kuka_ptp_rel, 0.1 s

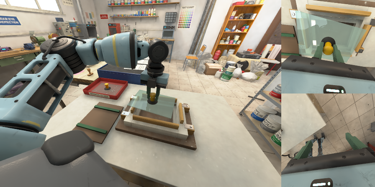R joints 4 123 37 112 121 -86 38, 429 -349 197, 0 0 -100, 0 -100 0, 110. L joints 142 40 -104 97 109 -90 66, 521 208 148, 0 -1 -100, 20 -98 1, 30. Torso joints 389. Base. Camera 193 50 428, 66 46 -59, 57 -82 0

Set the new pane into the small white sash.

L: PTP_REL {A1 -0.70, A2 -1.10, A3 -0.17, A4 -1.15, A5 -0.22, A6 0.75, A7 2.25}
L: GRIP(0.0)
